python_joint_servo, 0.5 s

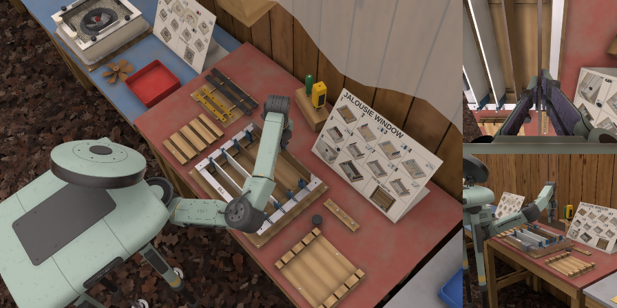R joints 66 114 -72 95 -64 104 -54, 688 -110 165, 0 0 -100, 100 0 0, 4. Torso joints 585. Base. Camera 140 -767 1520, 25 47 -85, 77 -63 -12
arm.servo_j([1.152, 1.981, -1.261, 1.650, -1.121, 1.822, -0.951])
arm.gripper.move(0.004)
torso.move(0.585)
base.move(0.000, 0.000, 0.000)

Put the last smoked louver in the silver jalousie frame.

arm.servo_j([1.138, 1.979, -1.263, 1.726, -1.109, 1.787, -0.869])
arm.gripper.move(0.000)
